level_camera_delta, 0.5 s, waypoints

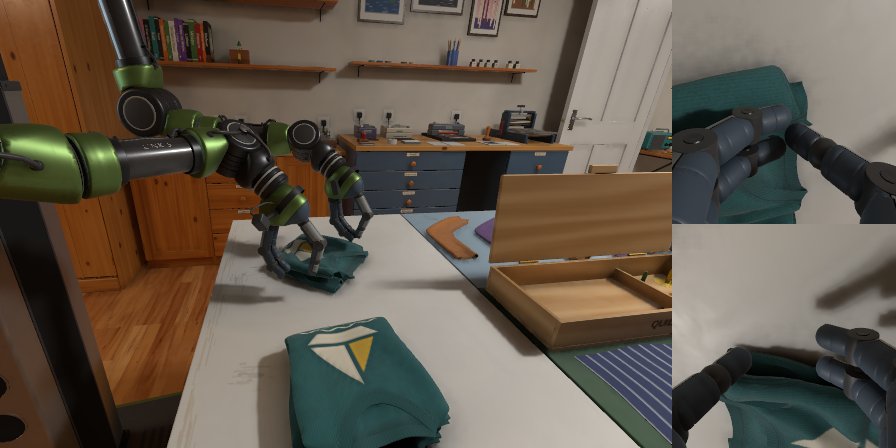R -64 302 536, 18 98 -7, -94 20 27, 42, tips 0 -30 145, 12 29 147, -12 28 147. L 50 302 700, 25 96 -13, 85 -28 -45, 0, tips 0 9 143, 12 -4 146, -12 -5 146. Base. Camera 362, 1 37 93, 100 -3 0

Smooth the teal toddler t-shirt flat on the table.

R511522498505496517511t500494500i500506500m500506500 L512521495506503511500t500481489i500516491m500517491 B500500500
